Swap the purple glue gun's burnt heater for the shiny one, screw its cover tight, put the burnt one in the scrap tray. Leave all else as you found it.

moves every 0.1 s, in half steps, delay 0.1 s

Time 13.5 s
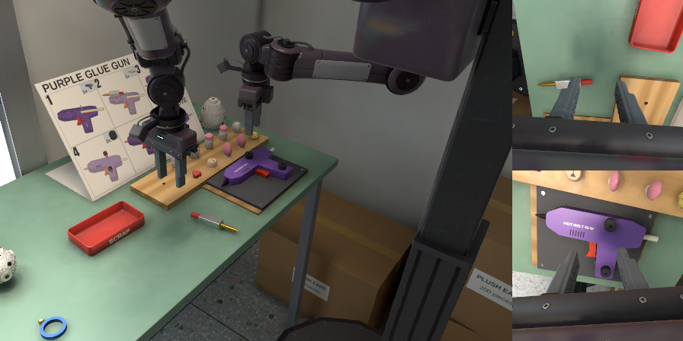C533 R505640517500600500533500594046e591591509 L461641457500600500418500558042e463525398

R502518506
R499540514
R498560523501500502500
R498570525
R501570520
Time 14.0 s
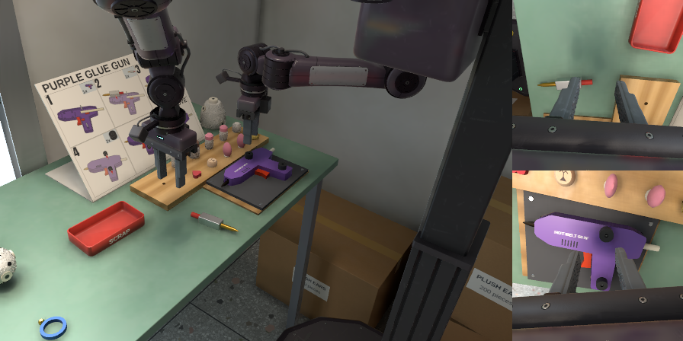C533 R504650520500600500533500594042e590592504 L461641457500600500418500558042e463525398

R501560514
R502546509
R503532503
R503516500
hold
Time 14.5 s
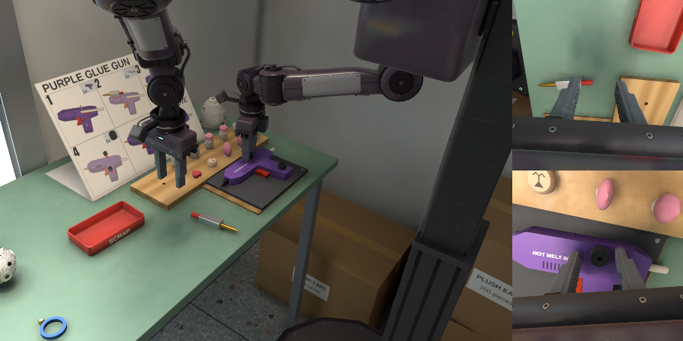C533 R504664523500600500533500595042e586591496 L461641456500600500418500558042e463525398

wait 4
R503498503
hold
hold
hold
R503498500500502500470
hold
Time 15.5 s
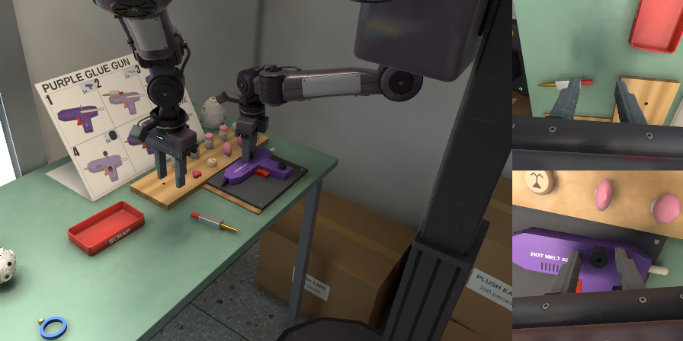C533 R504664523500600500533500594042e586591496 L461641456500600500418500558042e463525398

hold
hold
hold
R502500499
R502500499498472501500
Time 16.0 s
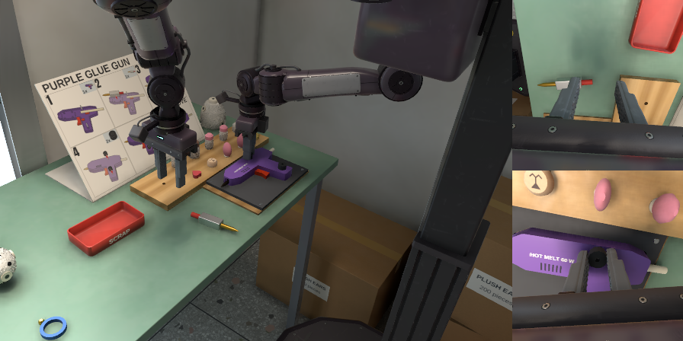C533 R504664523500600500534500594021e585591496 L461641457500600500418500558042e463525398

R502500499498424501500
R503500500500392500500
R503500500500384500500
R504500499500384500500
R504500499500384500500
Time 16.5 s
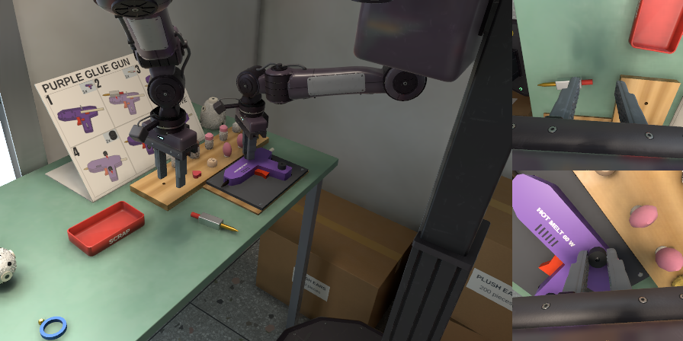C533 R503664523500600500454500589021e589592500 L461641456500600500418500558042e463525398

R503500500499382498500
R503500500500384500500e499498530
R504500499500384500500
R503500500500384500500
R503500500500384500500
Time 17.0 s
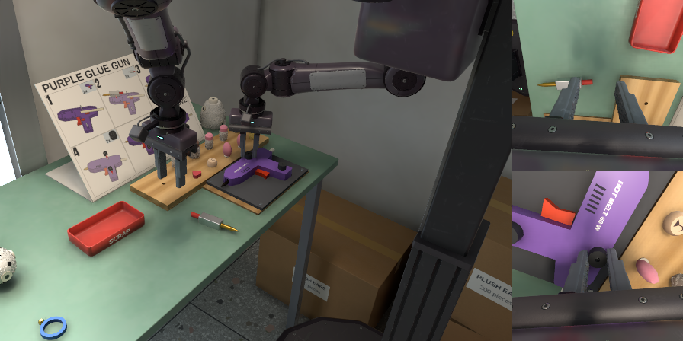C533 R504664523500600500400500496021e591592506 L461641456500600500418500558042e463525398

R503500500500382500500
R503500500500382500500
R503500500500384500500e474488544
R503500500500384500500
R501500502500384500500
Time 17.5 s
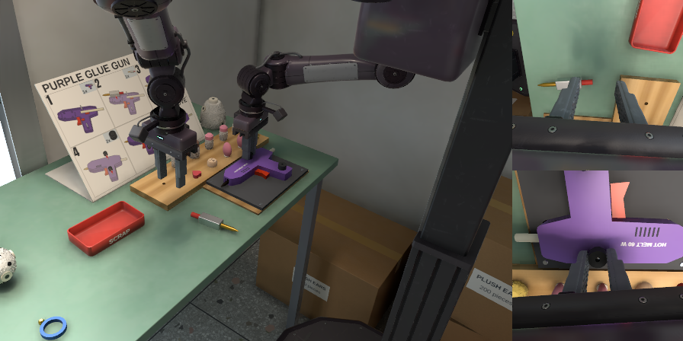C533 R504664523500600500460500408021e588590515 L461641456500600500418500558042e463525398

R501500502500384500500
R501500502500384500500
R501500502500384500500
R503500500500384500500
R503500500500384500500
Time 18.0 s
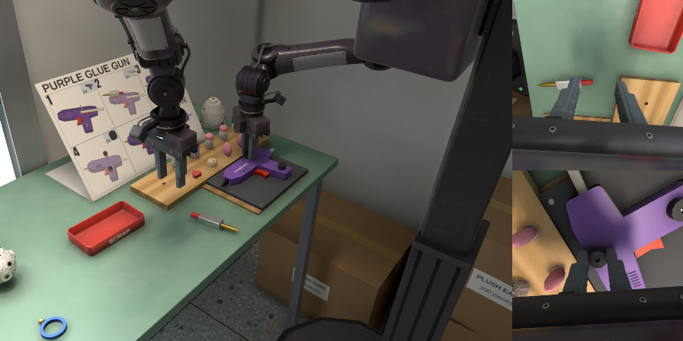C533 R503664523500600500566500424021e581584529 L461641456500600500418500558042e463525398

R503500500500384500500
R503500500500384500500
R503500500500384500500
R503500500500384500500
R503500500500384500500
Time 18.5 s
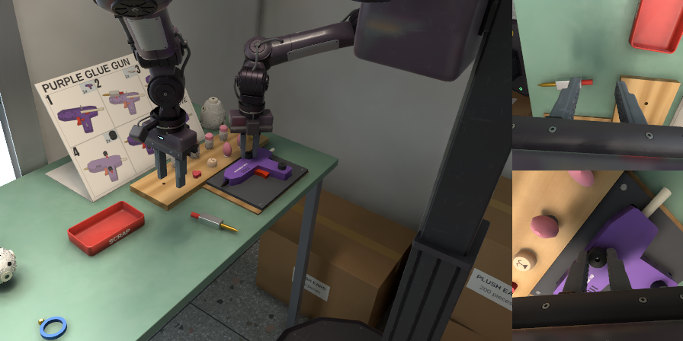C533 R504664523500600500599500515021e576576540 L461641456500600500418500558042e463525398

R503500500500384500500
R503500500500382500500
R503500500500382500500
R503500500500384500500
R503500500500384500500
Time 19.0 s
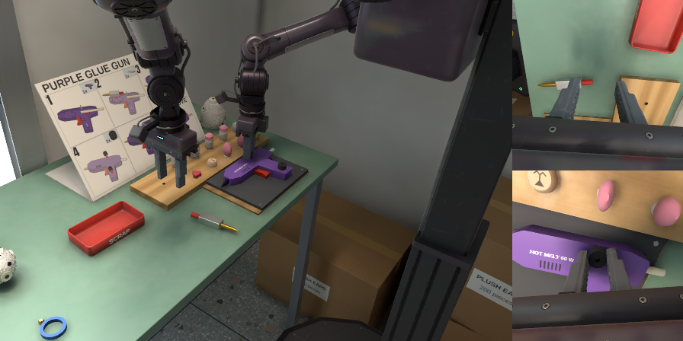C533 R504664523500600500518500598021e570568547 L461641456500600500418500558042e463525398

R503500500500382500500
R503500500500382500500e478476508
R503500500500382500500
R503500500500382500500
R503500500500384500500
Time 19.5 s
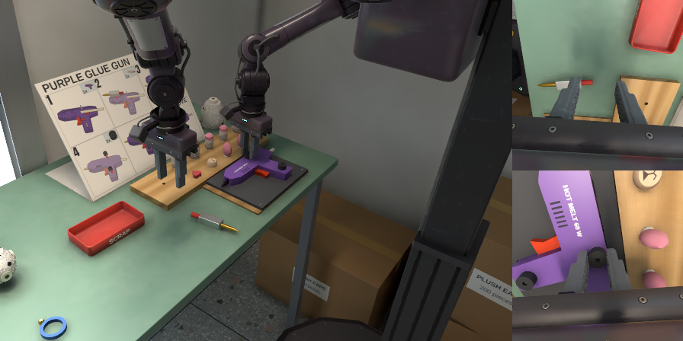C533 R504664523500600500419500559021e565560550 L461641456500600500418500558042e463525398

R503500500500396500500
R503500500500418500500e467468498
R502500499500436500500e461458496
R502500499500440500500e448446491
R502500499500456500500e453450487
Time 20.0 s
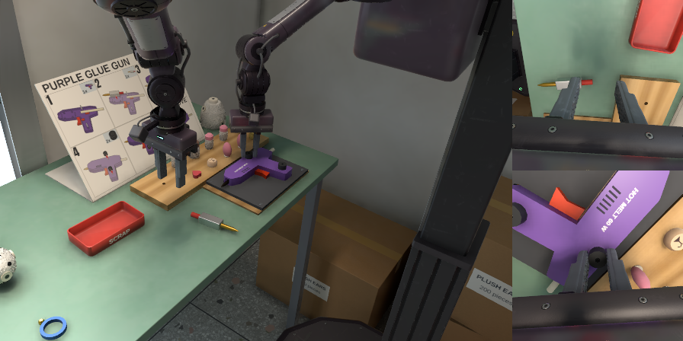C533 R504664523500600500402500480021e557550552 L461641456500600500418500558042e463525398

R501500502502482499500
hold
R503500500
R503500500500500500513
hold
hold
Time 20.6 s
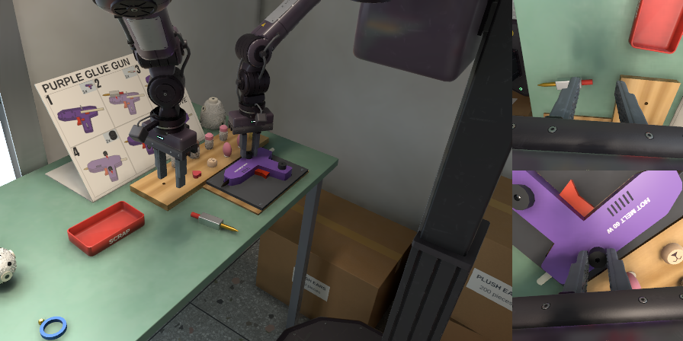C533 R504664523500600500406500466021e552544551 L461641456500600500418500558042e463525398

hold
hold
hold
R502496499500502500500
R502498499500532500500
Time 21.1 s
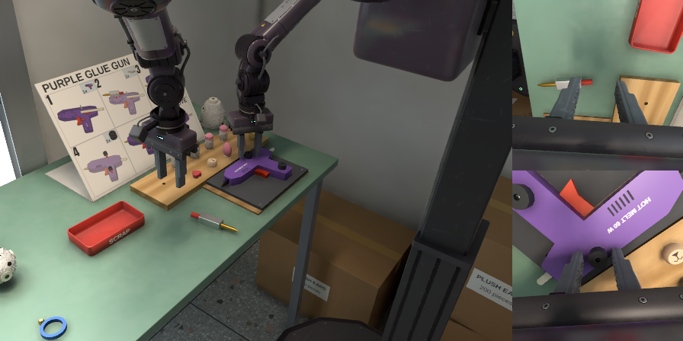C533 R504664523500600500406500466034e552544551 L461641456500600500418500558042e463525398

R502498499500580500500
R503498500500608500500
R504500502501616502500
R503500500501618502500
R503500500500618500500
